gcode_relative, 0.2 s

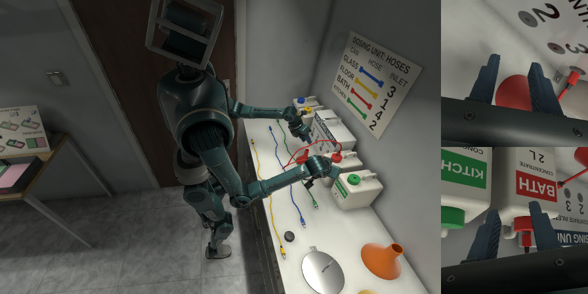R 548 -224 168, 64 35 -68, -60 79 -16, 34. L 596 50 84, 52 -17 -83, 29 -89 36, 34. Base. Camera 51 -711 875, 6 72 -69, 98 -16 -7

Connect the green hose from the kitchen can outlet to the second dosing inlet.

T1 G91 G1 X-11.1 Y-13.4 Z-16.5 A-8.6 B6.5 C4.9 S34.0
T2 G91 G1 X-9.0 Y47.1 Z-5.0 A2.1 B1.8 C10.8 S34.1
